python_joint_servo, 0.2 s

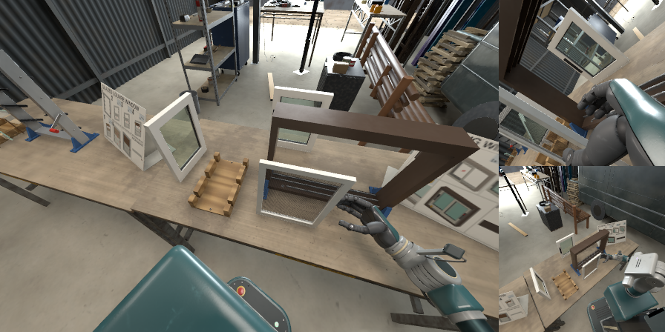R joints 26 58 -52 102 163 -39 -21, 439 -56 149, -37 93 0, 93 37 0, 58, tips 15 10 124, 21 83 126, 4 83 125, -12 84 122, -28 86 109. Torso joints 648. Base. Head 36 50. Camera 115 40 605, 51 38 -77, 59 -81 0
arm.servo_j([0.452, 1.016, -0.914, 1.783, 2.852, -0.685, -0.373])
arm.gripper.move(0.058)
arm.move_thumb(0.015, 0.010, 0.124)
arm.move_index(0.021, 0.083, 0.126)
arm.move_middle(0.004, 0.083, 0.125)
arm.move_ring(-0.012, 0.084, 0.122)
arm.move_little(-0.028, 0.086, 0.109)
torso.move(0.648)
base.move(0.000, 0.000, 0.000)
head.move(0.628, 0.881)

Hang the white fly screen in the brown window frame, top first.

arm.servo_j([0.390, 0.963, -0.866, 1.843, 2.746, -0.616, -0.311])
arm.gripper.move(0.048)
arm.move_thumb(0.015, 0.015, 0.124)
arm.move_index(0.021, 0.078, 0.126)
arm.move_middle(0.004, 0.079, 0.125)
arm.move_ring(-0.012, 0.080, 0.122)
arm.move_little(-0.028, 0.081, 0.109)
